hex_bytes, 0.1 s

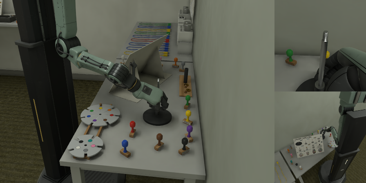R 90 655 1087, 22 86 45, 89 1 -45, 29, tips 19 33 149, 31 80 150, 8 80 150, -13 49 77. Base. Camera 728, 0 47 88, 100 0 0

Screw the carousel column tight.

8008008008D77FC68CC27800800800800800800800800800800800800800800800
